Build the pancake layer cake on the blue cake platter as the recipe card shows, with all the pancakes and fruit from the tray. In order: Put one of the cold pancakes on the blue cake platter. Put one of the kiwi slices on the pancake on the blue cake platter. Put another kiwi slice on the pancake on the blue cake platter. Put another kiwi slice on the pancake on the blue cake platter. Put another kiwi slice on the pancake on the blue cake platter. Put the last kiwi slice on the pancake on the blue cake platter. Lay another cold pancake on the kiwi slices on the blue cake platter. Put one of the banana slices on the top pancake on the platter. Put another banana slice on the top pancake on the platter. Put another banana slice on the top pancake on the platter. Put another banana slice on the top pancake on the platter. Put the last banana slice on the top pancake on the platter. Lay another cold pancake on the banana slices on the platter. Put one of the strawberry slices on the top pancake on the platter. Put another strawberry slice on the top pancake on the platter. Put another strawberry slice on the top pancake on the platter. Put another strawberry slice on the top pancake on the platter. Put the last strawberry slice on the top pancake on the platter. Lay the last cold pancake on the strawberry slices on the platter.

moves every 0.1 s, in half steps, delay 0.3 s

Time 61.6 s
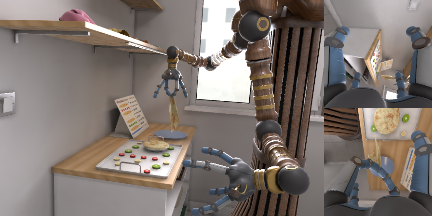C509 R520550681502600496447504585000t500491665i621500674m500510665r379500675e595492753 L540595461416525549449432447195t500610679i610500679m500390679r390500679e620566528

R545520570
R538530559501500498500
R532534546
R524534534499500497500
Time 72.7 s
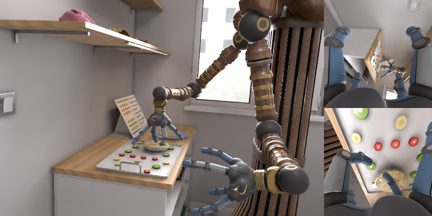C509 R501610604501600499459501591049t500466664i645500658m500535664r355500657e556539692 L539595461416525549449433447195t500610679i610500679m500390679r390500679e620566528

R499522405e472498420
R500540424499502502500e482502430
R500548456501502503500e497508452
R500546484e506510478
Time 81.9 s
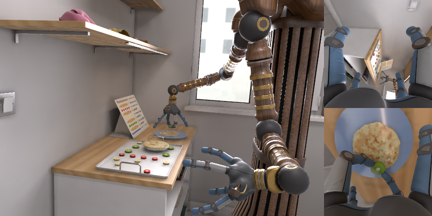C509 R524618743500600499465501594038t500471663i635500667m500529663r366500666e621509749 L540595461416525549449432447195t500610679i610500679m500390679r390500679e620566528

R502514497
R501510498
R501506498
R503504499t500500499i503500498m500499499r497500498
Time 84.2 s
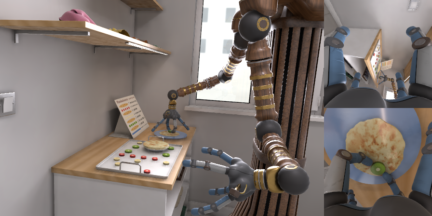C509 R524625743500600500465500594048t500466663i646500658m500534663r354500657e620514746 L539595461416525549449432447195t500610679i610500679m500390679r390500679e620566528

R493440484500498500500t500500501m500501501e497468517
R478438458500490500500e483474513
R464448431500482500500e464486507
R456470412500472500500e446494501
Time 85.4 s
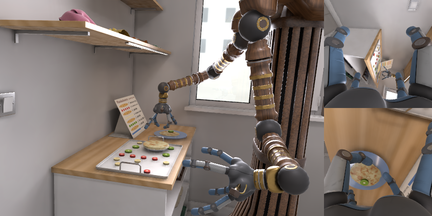C509 R504610707500600500429500570048t500466664i646500658m500534663r354500657e598508747 L539595461416525549449432447195t500610679i610500679m500390679r390500679e620566528

R451498405499464502500e419502461
R451498405499466502500e420500459
R452496406499466502500e418500453
R452498406497464501500e420498450
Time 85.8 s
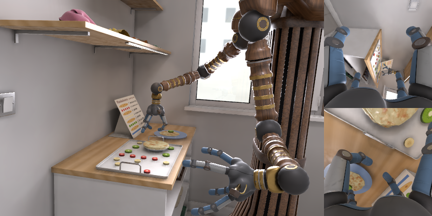C509 R493610686500600500412500548048t500466664i646500658m500534663r354500657e579508740 L539595461416525549449432447195t500610679i610500679m500390679r390500679e620566528

R452498406497464501500e422498444
R450498407499464502500e423498437
R452498406499464502500e425496434
R452498406499466502500e427492431
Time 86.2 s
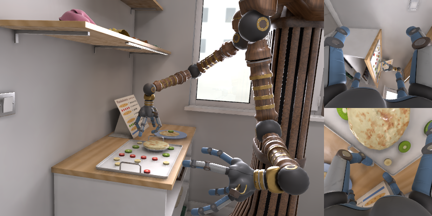C509 R481610666500600498403501523048t500466664i646500658m500534663r354500657e561508730 L539595461416525549449432447195t500610679i610500679m500390679r390500679e620566528

R450498407499466502500
R451498408499464502500
R453504409499464502500
R461522420499466502500e451502417
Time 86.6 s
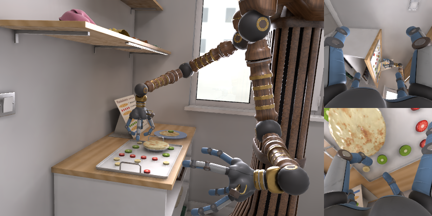C509 R470610645501600498400501496048t500466664i646500658m500534663r354500657e544507716 L539595461416525549449432447195t500610679i610500679m500390679r390500679e620566528

R469542436499466502500e462510421
R481548464499464502500e480514442
R494546487497466501500e494516467
R499528502496472502500e499510486
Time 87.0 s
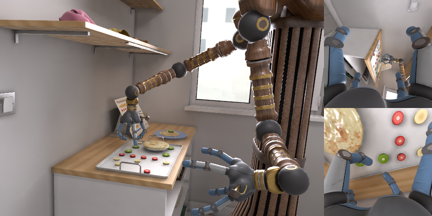C509 R460613626502600498405501469048t500466664i646500658m500534663r354500657e531507698 L539595461416525549449433447195t500610679i610500679m500390679r390500679e620566528

R502512504499478502500
R502502504499488502500
hold
hold
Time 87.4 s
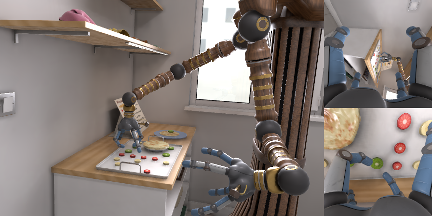C509 R458622623502600497415500447048t500466664i646500658m500534663r354500657e528509689 L539595461416525549449433447195t500610679i610500679m500390679r390500679e620566528

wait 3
R502498504
R503500506
hold
hold
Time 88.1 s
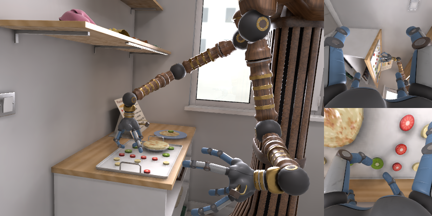C509 R458622623502600497417500444048t500466664i646500658m500534663r354500657e528509689 L539595461416525549449433447195t500610679i610500679m500390679r390500679e620566528

hold
R503512502
R503524502
R503528502
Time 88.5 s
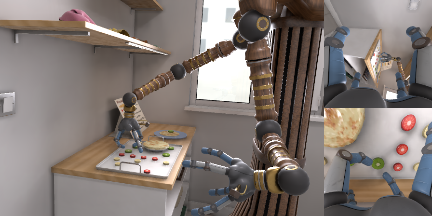C509 R458622624502600497417500445048t500466664i646500658m500534663r354500657e529509689 L539595461416525549449433447195t500610679i610500679m500390679r390500679e620566528

R502522501
R502516501
R502512501
R502506501
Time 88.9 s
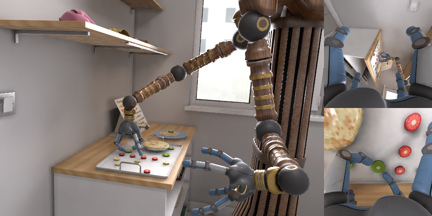C509 R459627624502600497417500445048t500466664i646500658m500534663r354500657e529512687 L539595461416525549449433447195t500610679i610500679m500390679r390500679e620566528

R502502501
Rt500502499m500497499
Rt500505500m500495500
hold
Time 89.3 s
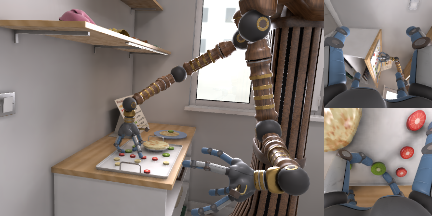C509 R458629624502600497417500445048t500466663i646500658m500534663r354500657e530513686 L539595461416525549449433447195t500610679i610500679m500390679r390500679e620566528

Rm500495500
Rt500501500
Rt500501500
Rt500503499i499500501m500498499r501500501
Ri495500504m500497498r505500504
Ri493500506r506500505
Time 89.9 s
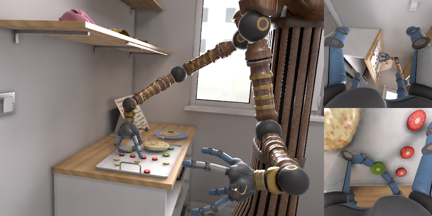C509 R458629624502600497417500445040t500470663i646500658m500530663r354500657e530513686 L539595461416525549449433447195t500610679i610500679m500390679r390500679e620566528

Ri493500506r507500505
Ri494500505r507500505
Ri495500504
Rr504500503
R503496499r504500503
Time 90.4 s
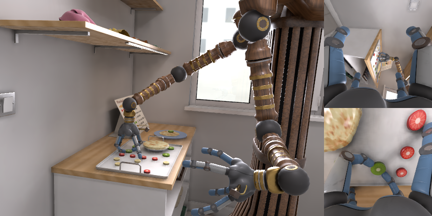C509 R458630624502600497417500445038t500471663i640500663m500530663r360500662e530513686 L539595461416525549449433447195t500610679i610500679m500390679r390500679e620566528

R503492499
R503486502500500500500
R503480502i499500500
R502472501e492482509
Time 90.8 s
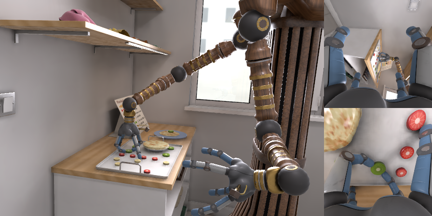C509 R458629624502600497417500445038t500472663i635500666m500529663r364500665e529513686 L539595461416525549449433447195t500610679i610500679m500390679r390500679e620566528

R502464501
R501456503
R502452501
R502458501
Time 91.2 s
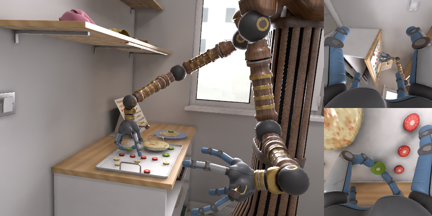C509 R458625624501600498417500445038t500472663i634500667m500529663r365500666e529511688 L539595461416525549449433447195t500610679i610500679m500390679r390500679e620566528

R502468501
R503480502
R502486501
R502492501
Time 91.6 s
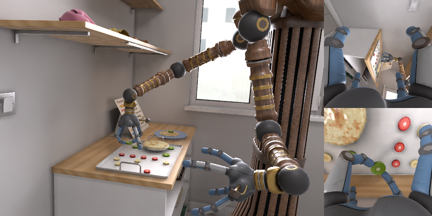C509 R458616624501600498417500445038t500472663i634500667m500529663r365500666e528507692 L539595461416525549449433447195t500610679i610500679m500390679r390500679e620566528

hold
hold
hold
R507488511e500490512
